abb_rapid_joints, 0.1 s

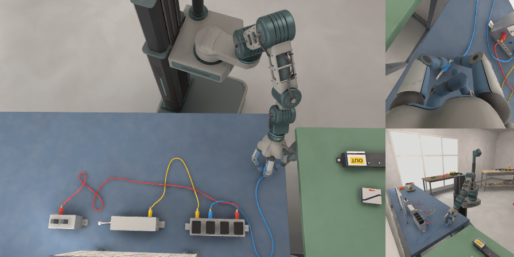R joints 4 47 19 121 16 8 112, 440 -426 38, 10 -56 -82, -99 -17 0, 21, tips 0 -20 158, 26 0 158, 0 20 158, 24 0 99. Torso joints 552. Base. Camera 307 -721 1292, -15 27 -95, 94 35 -5
MoveAbsJ [4.1,47.0,19.1,121.5,16.1,7.9,112.4], vmax, fine, tool0;
g_MoveTo 21.3;
Set_thumb [0.0,-20.2,157.7];
Set_index [26.4,0.0,157.7];
Set_middle [0.0,20.1,157.7];
Set_ring [23.7,0.0,98.6];
Set_torso [552.0];
Set_base [0.0,0.0,0.0];

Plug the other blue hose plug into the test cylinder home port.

MoveAbsJ [3.9,46.6,22.5,120.6,17.6,5.1,114.2], vmax, fine, tool0;
g_MoveTo 21.1;
Set_index [25.8,0.0,157.0];
Set_middle [0.0,20.8,157.6];
Set_ring [23.7,0.0,99.4];
